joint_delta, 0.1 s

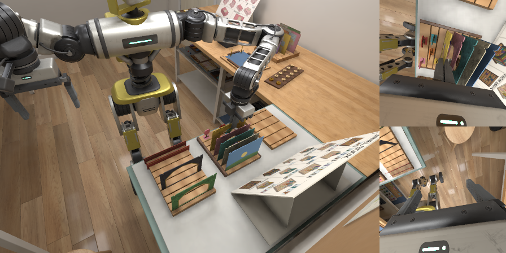R joints -6 119 29 126 -54 89 -135, 298 -286 340, 0 0 -100, 0 -100 0, 110. L joints 77 65 -85 121 82 -87 -27, 369 259 137, 0 0 -100, 99 13 0, 1. Torso joints 437. Base. Camera 795 -110 700, -62 27 -73, 38 92 2

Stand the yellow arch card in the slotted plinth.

L494499497498493506500499 B500500500
